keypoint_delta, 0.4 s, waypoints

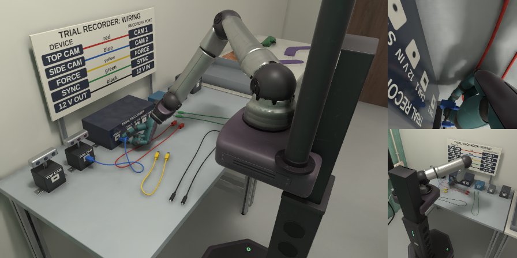R -250 654 951, -93 6 -37, 13 98 -16, 0, tips 15 37 124, 16 59 125, 7 45 63, -10 43 56, -22 42 51. Base. Camera 1502, 2 54 84, 100 -3 0

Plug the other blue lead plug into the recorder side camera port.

R496500503501507497500498498t502517493i503482493m500500500r500500500l501499501 B500500500
